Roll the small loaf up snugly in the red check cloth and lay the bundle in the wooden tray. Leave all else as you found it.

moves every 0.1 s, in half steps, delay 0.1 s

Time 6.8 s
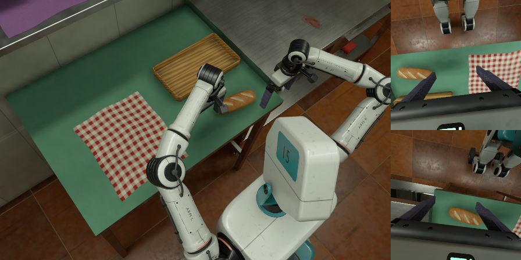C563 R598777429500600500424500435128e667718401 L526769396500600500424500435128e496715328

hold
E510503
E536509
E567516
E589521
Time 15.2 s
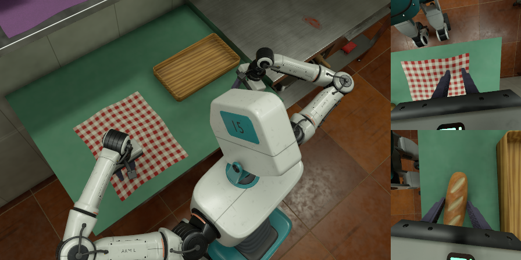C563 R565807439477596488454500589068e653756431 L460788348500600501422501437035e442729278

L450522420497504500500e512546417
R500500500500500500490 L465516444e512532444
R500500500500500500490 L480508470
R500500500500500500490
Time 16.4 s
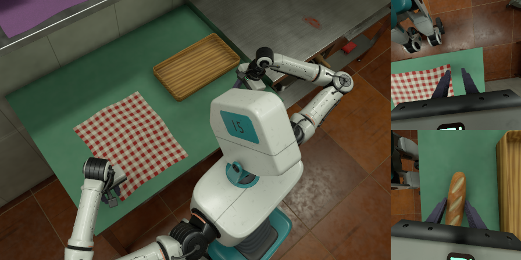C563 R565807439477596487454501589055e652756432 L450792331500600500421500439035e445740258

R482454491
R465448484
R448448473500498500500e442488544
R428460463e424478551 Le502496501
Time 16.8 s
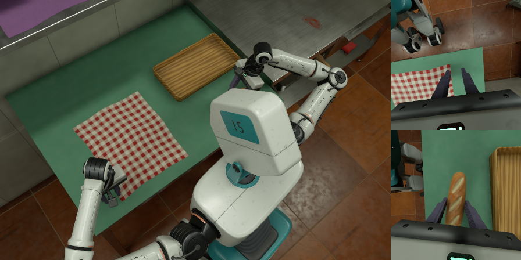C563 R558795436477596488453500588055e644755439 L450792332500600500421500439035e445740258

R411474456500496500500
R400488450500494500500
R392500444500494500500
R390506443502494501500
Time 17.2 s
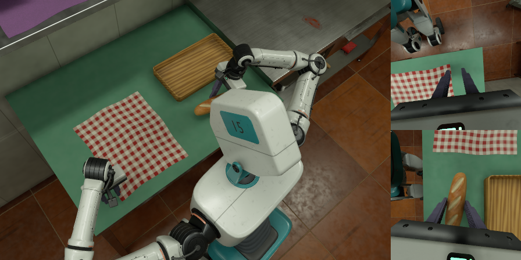C563 R539792427478597487450500587053e628751447 L450792331500600500421500439035e445740258

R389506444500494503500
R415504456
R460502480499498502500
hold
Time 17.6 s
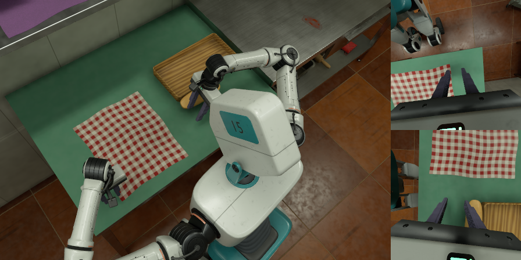C563 R520793416479597487447500585053e602748453 L450793331500600500421500439035e445740258

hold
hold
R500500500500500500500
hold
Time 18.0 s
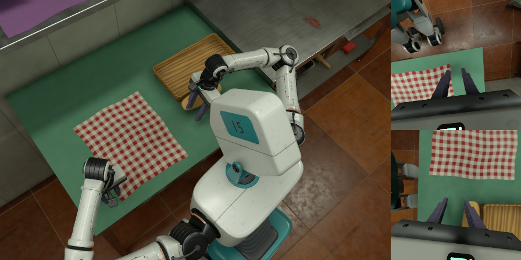C563 R519793416478597486447500585053e601748453 L450792331500600500421500439035e445740258

R500500500500500500496
R506500509
R514500521501498498490
R530498540502498497500
R543498560504498495487
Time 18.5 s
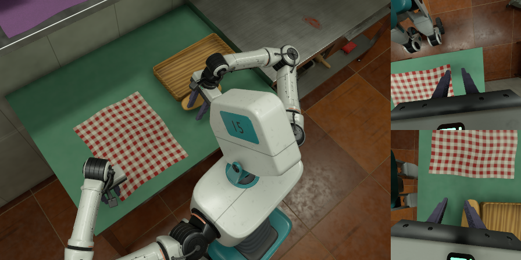C563 R521793418479597487447500585051e603749453 L450792331500600500421500439035e445740258

R555498576504496495500
R564498588503496492496
R566496595504496491500
R566498595506496492500
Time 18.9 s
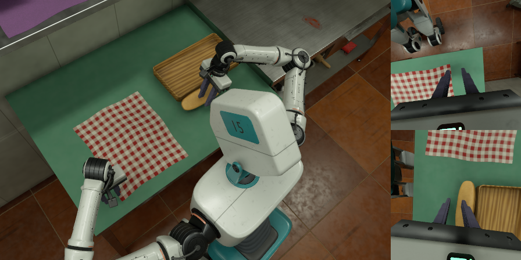C563 R532792434483598488445500583034e614751451 L450792331500600500421500439035e445740258

R564502588505496494500
R561506578505496494500e540500487
R550516563
R536526545
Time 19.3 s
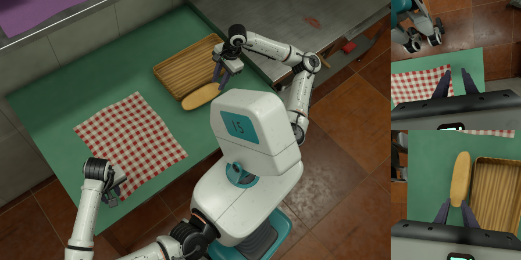C563 R546792453488599490442501581034e624752449 L450792332500600500421500439035e445740258

R521540526
R508548509501500498500
R494546495
R482538484
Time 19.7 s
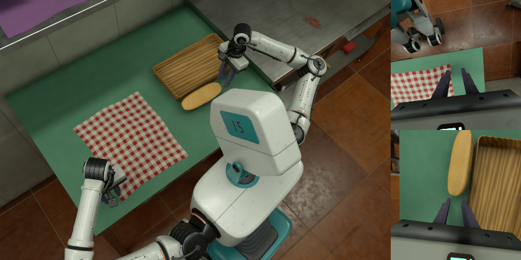C563 R551802459489599491442501581034e629755447 L450792331500600500421500439035e445740258

R471524476
R464512468
R458504463
R454502461
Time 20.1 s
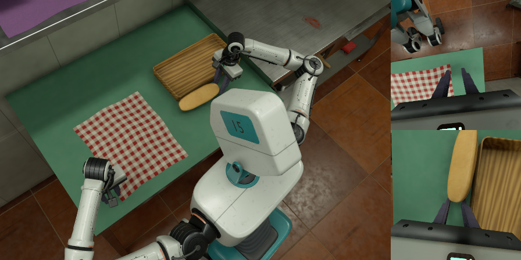C563 R545806454489599492442500581034e624756449 L450792331500600500421500439035e445740258

R454500461
R456500459
R459500462
R461500466e467490508
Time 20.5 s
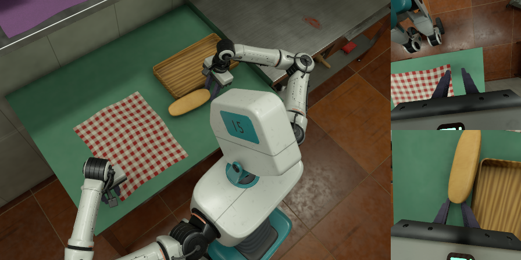C563 R536806446489599492442500581034e617756451 L450792331500600500421500439035e445740258

R468498473
R476496479
R485486486
R492472494500500500515
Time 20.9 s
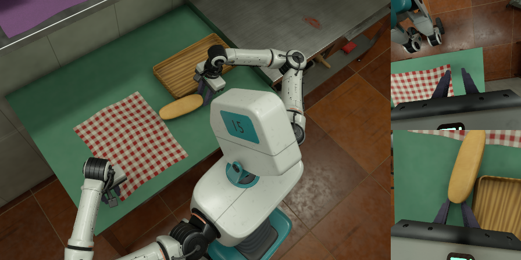C563 R529806440489599492442500581034e610754452 L450792331500600500421500439035e445740258

R495458496
R495448496500500500538
R483448490
R467456478500500500540
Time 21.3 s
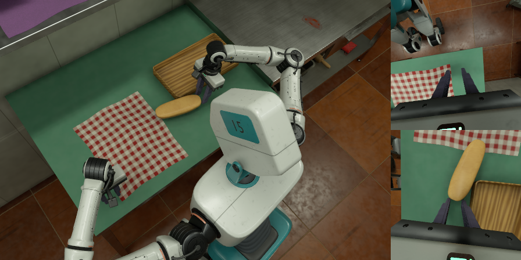C563 R528798439489599492442500581034e607751453 L450792331500600500421500439035e445740258

R448470463500500500540
R432480451
R430488450
R440492457
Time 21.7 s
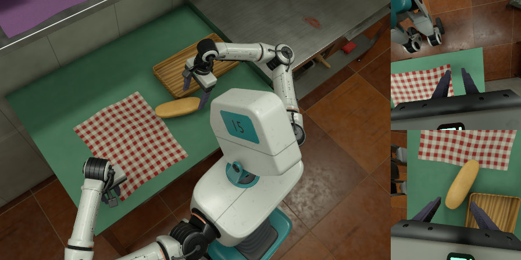C563 R517790431489599492442500581093e594747453 L450792331500600500421500439035e445740258

R457494468
R473496480e473488492
R487498490
hold
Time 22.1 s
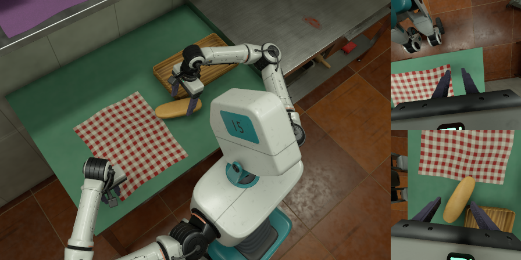C563 R507789424489599492442500581093e583744451 L450793331500600500421500439035e445740258

R500500500
hold
R499500502500500500496
R495506506501504498500
R490512510504510495500
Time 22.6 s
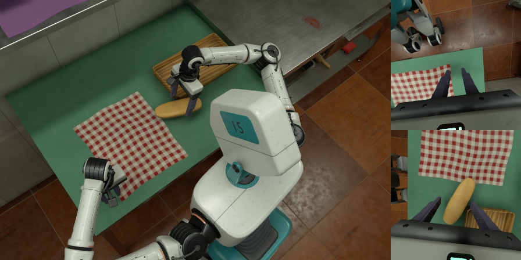C563 R507789424489599492442500581093e583744451 L450792331500600500421500439035e445740258

R488524513505516494500
R485536514506518492500
R490548510504514495500
R495554504502508497488
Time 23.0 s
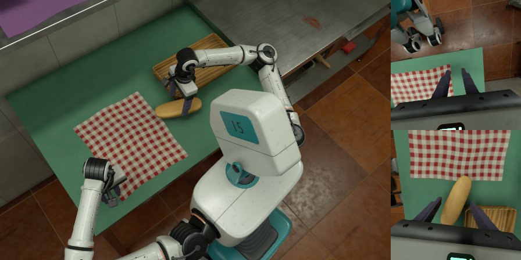C563 R504794426493600496451500587089e579745450 L450792331500600500421500439035e445740258

R499550502
R499546502
R500534500
R502524501500500500476
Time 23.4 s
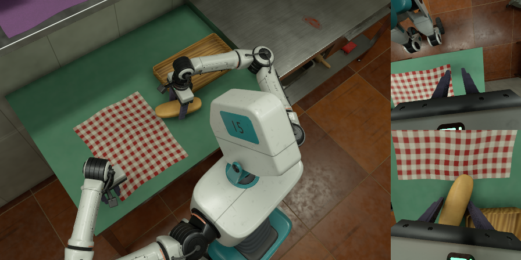C563 R503805427494600497454500589078e578749450 L450792331500600500421500439035e445740258

R500512500
hold
hold
hold
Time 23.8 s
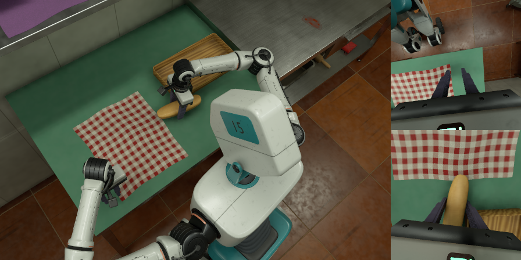C563 R503807427493600497454499589057e579750451 L450792331500600500421500439035e445740258

R503508500498498499495
hold
hold
R502500497498500499508
R502490494
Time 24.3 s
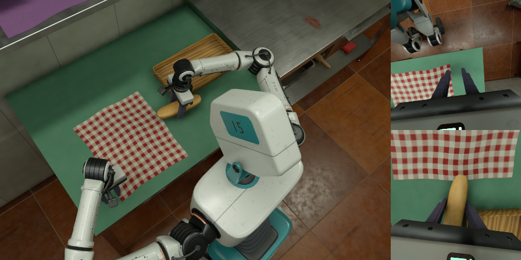C563 R503807427493600497454499589054e579751451 L450792331500600500421500439035e445740258

R496472489
R486456482
R471452468501498498500
R456456455501496498500
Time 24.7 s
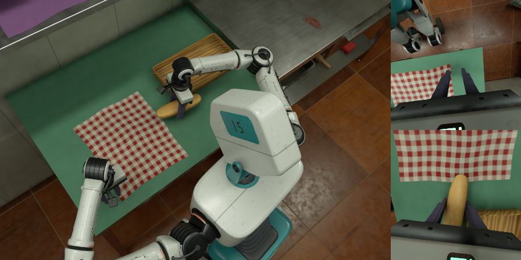C563 R502802425494600496454500589055e577748450 L450792331500600500421500439035e445740258

R439468442500492500500
R426482432500490500500
R421494426502490501500
R418502423500488503500
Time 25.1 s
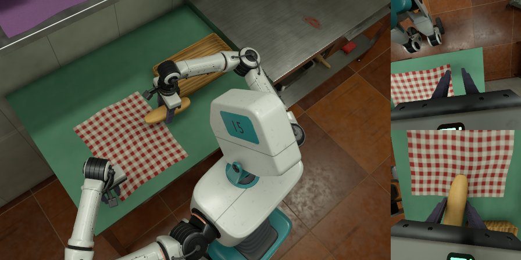C563 R488795411495600496448501586055e556743439 L450792332500600500421500439035e445740258

R416506425499488502500
R420510427499490502500
R426520432500490503500
R436528442500492503500
